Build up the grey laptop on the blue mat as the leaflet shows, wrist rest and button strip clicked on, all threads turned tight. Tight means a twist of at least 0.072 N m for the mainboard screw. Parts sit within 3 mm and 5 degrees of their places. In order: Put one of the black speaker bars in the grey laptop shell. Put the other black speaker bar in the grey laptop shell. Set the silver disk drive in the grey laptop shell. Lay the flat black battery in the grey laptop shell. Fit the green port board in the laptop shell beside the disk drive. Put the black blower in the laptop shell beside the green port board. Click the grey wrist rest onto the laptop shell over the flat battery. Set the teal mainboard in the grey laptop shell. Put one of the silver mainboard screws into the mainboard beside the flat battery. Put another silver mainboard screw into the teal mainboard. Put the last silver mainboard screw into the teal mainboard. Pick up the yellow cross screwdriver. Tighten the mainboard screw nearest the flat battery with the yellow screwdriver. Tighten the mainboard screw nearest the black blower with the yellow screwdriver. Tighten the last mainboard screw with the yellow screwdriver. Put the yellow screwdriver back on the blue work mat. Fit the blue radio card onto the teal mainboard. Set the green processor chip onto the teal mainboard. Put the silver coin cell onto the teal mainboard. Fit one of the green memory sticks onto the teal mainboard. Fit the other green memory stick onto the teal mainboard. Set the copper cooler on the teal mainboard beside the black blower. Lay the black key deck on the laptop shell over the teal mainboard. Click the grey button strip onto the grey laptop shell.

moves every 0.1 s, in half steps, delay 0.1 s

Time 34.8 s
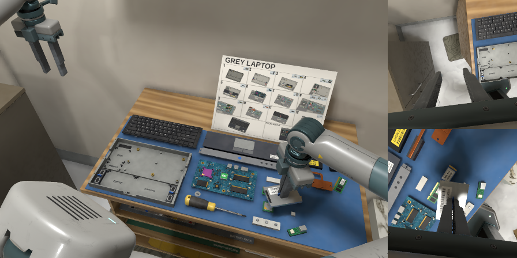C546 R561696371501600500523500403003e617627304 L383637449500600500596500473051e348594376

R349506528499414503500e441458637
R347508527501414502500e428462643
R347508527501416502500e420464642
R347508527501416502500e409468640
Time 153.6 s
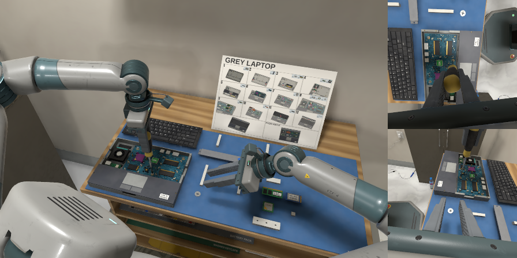C546 R506689381424561521528501596032e617645307 L458676404500600500481500402028e374603389

L501502497500650500500
L501502497500650500500e506536513
L501502497500650500500
L501502497500650500500
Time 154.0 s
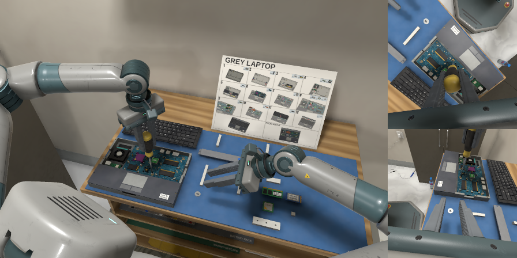C546 R506689381424561521528501596032e617645307 L459676403500600500416500446028e374609391

L499502496500650500500e505536511
L499502496500650500500
L498502497500648500500e501532509
L497502495500648500500
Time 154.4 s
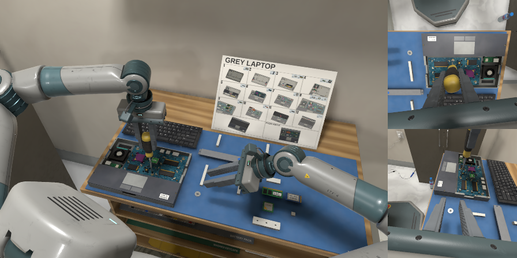C546 R506689381424561521528501596032e617645307 L459676403500600500403500523028e375614393

L497500495500642500500e503528508
L498494497500606500500
L498488497500554500500
L497486499500480500500
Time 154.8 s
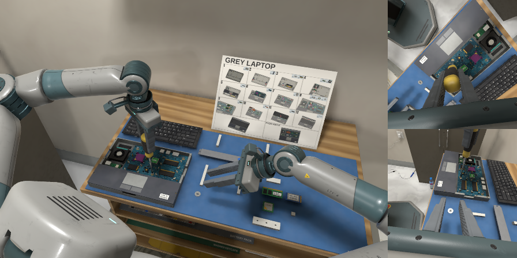C546 R506689381424561521528501596032e617645307 L459676403500600500445500583028e375618394

L497488499502420499500e501478494
L497492502500380500500e500474493
L497496502500362500500e502468492
L497496502500356500500
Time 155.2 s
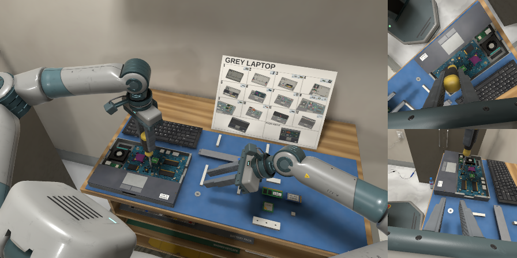C546 R506689381424561521528501596032e617645307 L459674403500600500426500567028e375616393

L496498501500354500500
L496498501500354500500e499472491
L494498499500354500500
L494498499500352500500
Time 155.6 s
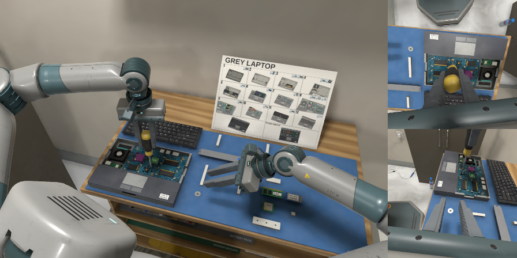C546 R506689381424561521528501596032e617645307 L459674403500600500400500494028e375611392

L494496499501352502500e502466489
L494498499500352500500
L493498497501354502500e503460486
L495498496500354500500
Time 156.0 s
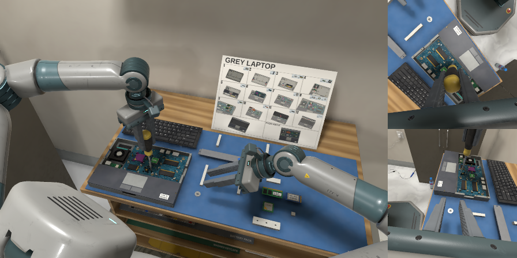C546 R506689381424561521528501596032e617645307 L458674404500600500435500424028e374606390

L495496496500354500500e504458485
L497498495500354500500
L497498495500352500500e508458483
L497498495500352500500
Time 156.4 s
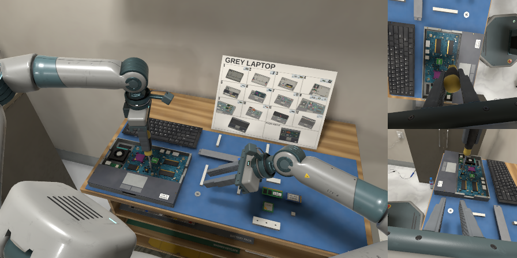C546 R506689381424561521528501596032e617645307 L458674403500600500509500400028e375599388

L497498495500352500500e511456480
L497496495500354500500
L498498494500354500500e516452477
L498498494500354500500
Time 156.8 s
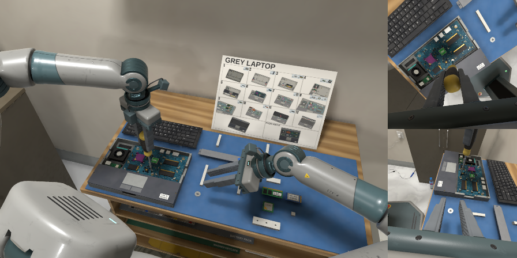C546 R506689381424561521528501596032e617645307 L458674403500600500578500438028e376592384

L499498496500354500500
L499496496500352500500e525450473
L501498497500360500500
L501504497500398500500
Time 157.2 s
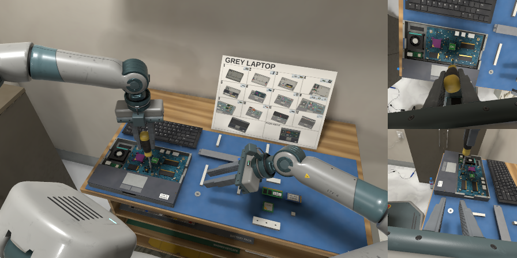C546 R506689381424561521528501596032e617645307 L458675402500600500599500512028e378585381

L499512498500442500500
hold
L497508499502492499500
L498502497
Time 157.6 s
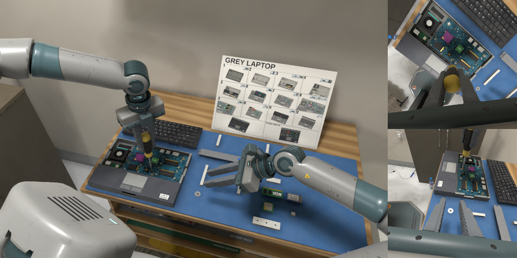C546 R506689381424561521528501596032e617645307 L458676402500600500584500554028e381581378

hold
hold
hold
L497502499500546500500
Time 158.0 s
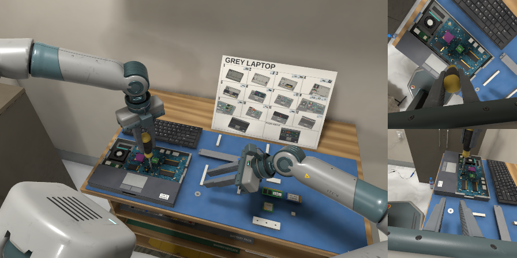C546 R506689381424561521528501596032e617645307 L458676402500600500583500555028e381580378

L497502499500590500500e486536522
L496502501499628498500
L496502501499642498500e480554531
L496502501499648498500
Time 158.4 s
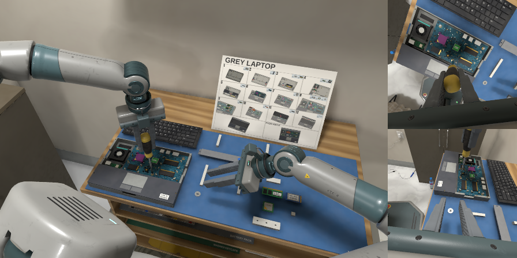C546 R506689381424561521528501596032e617645307 L458676402500600500597500523028e380584380

L496502501499648498500
L496502501499648498500e486556526
R499498498 L496502501499648498500
L498502501500650500500
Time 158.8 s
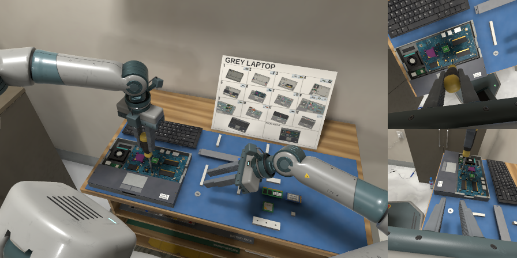C546 R506689381424561521528501596032e617645307 L458676403500600500585500447028e376592384

L498502501500650500500e496550522
L498502501500650500500
L498502501499648498500e498544518
L498502501500648500500
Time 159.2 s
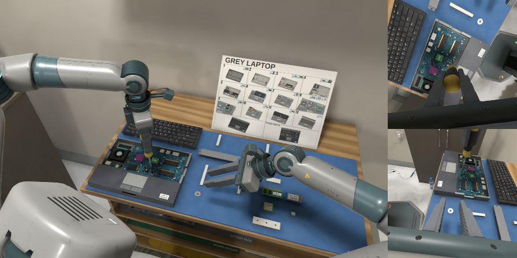C546 R506689381424561521528501596032e617645307 L458676403500600500520500402028e375599388

L500502500500648500500
L499502498500650500500e504542517
L499502498500650500500
L499502498500650500500
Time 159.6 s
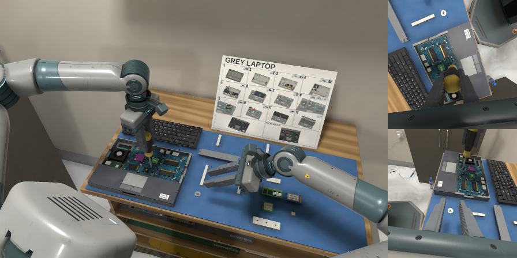C546 R506689381424561521528501596032e617645307 L458676404500600500444500417028e374606390

L501502497500650500500e506536513
L501502497500648500500
L499502496500648500500
L499502496500648500500e502536511
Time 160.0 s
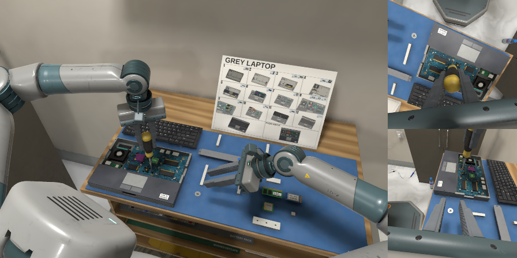C546 R506689381424561521528501596032e617645307 L459676403500600500401500483028e375611392

L499502496500650500500
L497502495500650500500e501534509
L497500495500642500500
L497494495500604500500
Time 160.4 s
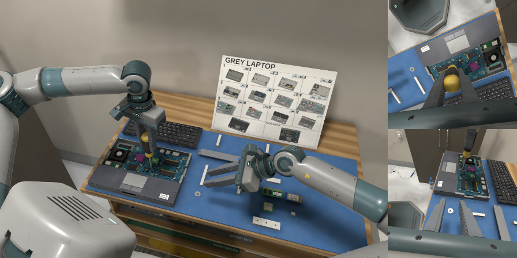C546 R506689381424561521528501596032e617645307 L459676403500600500419500559028e375616393

L496488498500554500500
L497486499500480500500e501488497
L497488499500420500500e501476494
L498492501500380500500e500470493
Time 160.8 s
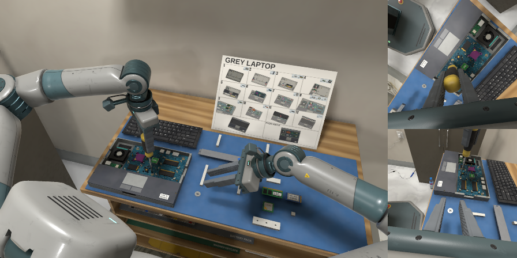C546 R506689381424561521528501596032e617645307 L459675403500600500449500586028e375618394

L498496501500362500500e500472493
L497498502500356500500
L496498501500354500500e499472491
L496498501500354500500
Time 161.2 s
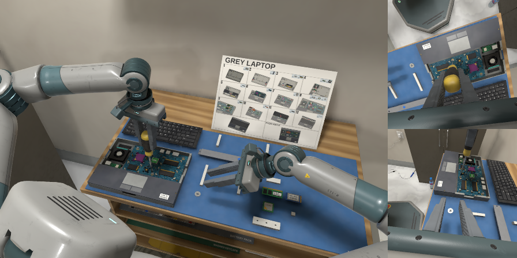C546 R506689381424561521528501596032e617645307 L459675403500600500406500534028e375613393

L494496499500354500500
L494498499501352502500e500466490
L494498499501352502500
L493498497501352502500e503460486
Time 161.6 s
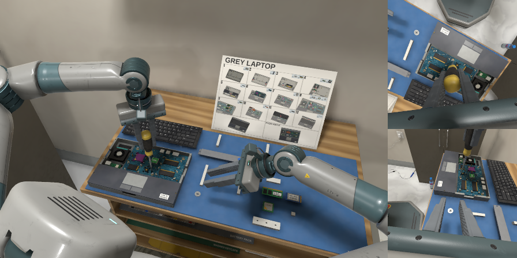C546 R506689381424561521528501596032e617645307 L459675404500600500410500456028e374608391

L495498496500354500500
L495498496500354500500e501462484
L495496496500354500500
L495496496500354500500e506458484
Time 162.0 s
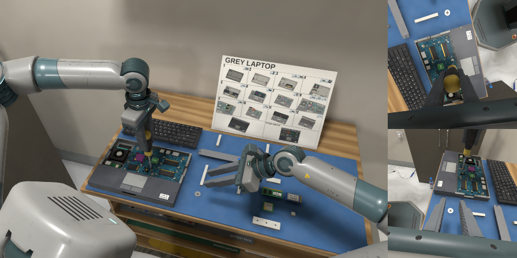C546 R506689381424561521528501596032e617645307 L458675403500600500470500405028e374602389

L497498495500354500500
L497498495500352500500e509456482
L497498495500352500500
L497496495500352500500
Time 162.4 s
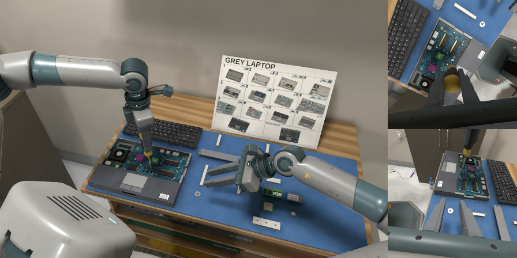C546 R506689381424561521528501596032e617645307 L458675403500600500547500412028e375595386

L498496494500354500500e517452476
L501498494500354500500
L501498494500354500500
L501498497500352500500e527450472
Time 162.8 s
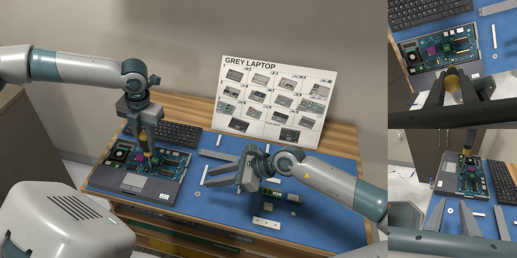C546 R506689381424561521528501596032e617645307 L458675402500600499596500473028e377588382

L499498498500360500500
L499504498500398500500
L499510498500442500500
L498512497
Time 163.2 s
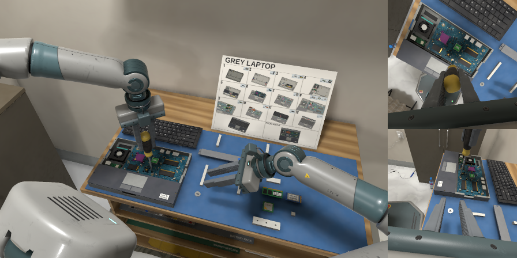C546 R506689381424561521528501596032e617645307 L458675402500600500587500550028e381580378

L498508497500492500500
hold
L498502497
hold
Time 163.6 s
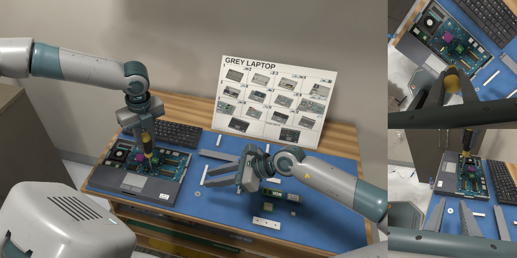C546 R506689381424561521528501596032e617645307 L458676402500600500583500555028e382579378

hold
L496502498500546500500
L496502498500590500500e487536523
L496502498500628500500
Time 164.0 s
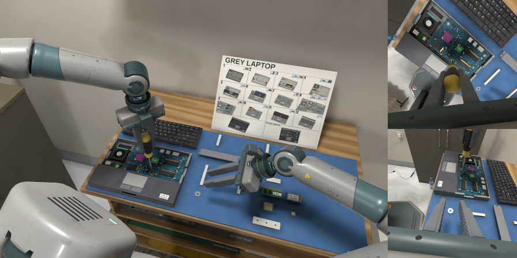C546 R506689381424561521528501596032e617645307 L458676402500600500588500547028e381580378

L496502501499642498500e478556532
L496502501499648498500
L496502501499648498500e481558530
L496502501500650500500
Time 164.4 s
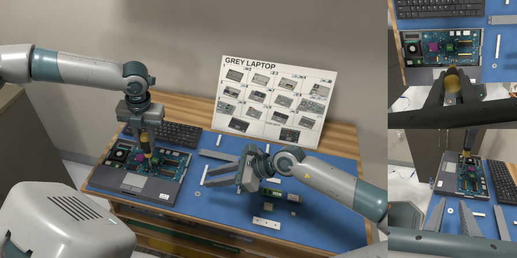C546 R506689381424561521528501596032e617645307 L458676402500600500597500474028e378587382

L496502501500650500500e486554526
L497502502500650500500
L497502502497648499500e494550523
L498502501498648501500
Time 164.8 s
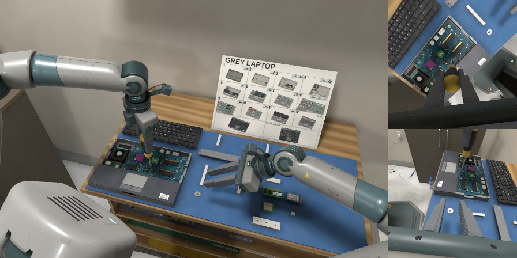C546 R506689381424561521528501596032e617645307 L458676403500600501548501413028e375595386

L498502501500648500500
L500502500500650500500e498546518
L498502501499650498500
L500502500500650500500
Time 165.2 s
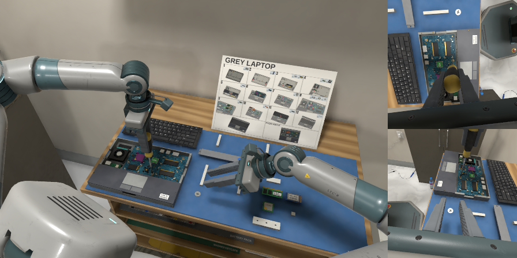C546 R506689381424561521528501596032e617645307 L458676403500600500471500404028e375602389

L499502498500648500500e500542514
L501502497500648500500
L499502498500650500500e503536512
L499502498500650500500
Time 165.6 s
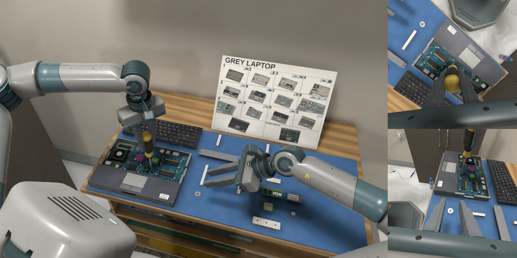C546 R506689381424561521528501596032e617645307 L459676403500600500411500454028e374608391

L498502497500650500500
L498502497500648500500e502536511
L499502496500650500500
L498502497500650500500e506528508
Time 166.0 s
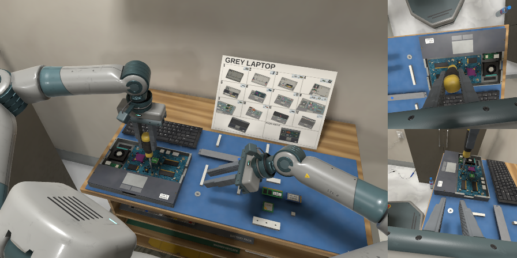C546 R506689381424561521528501596032e617645307 L459676403500600500405500532028e375613392

L498500497500642500500
L498494497500604500500
L498488497500554500500
L497486499500482500500
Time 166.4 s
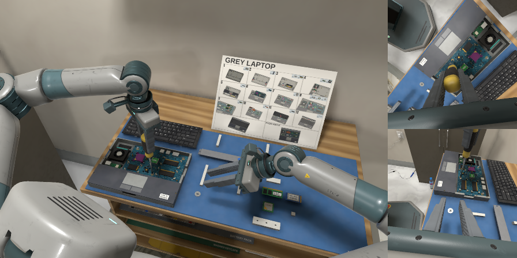C546 R506689381424561521528501596032e617645307 L459676403500600500448500585028e375617394

L497488499500420500500e499480496
L497492499500378500500e498476494
L496496501500362500500e497472492
L496498501500356500500
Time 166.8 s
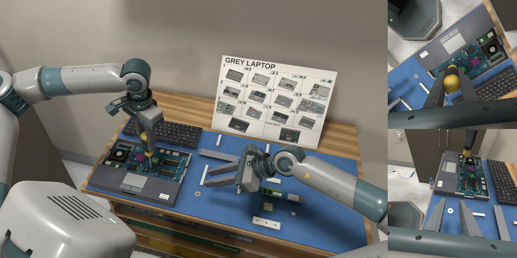C546 R506689381424561521528501596032e617645307 L459675403500600500419500559028e375615393

L496498501500354500500e498466489
L496496501500354500500
L494498499501354502500
L494498499501354502500e502466489
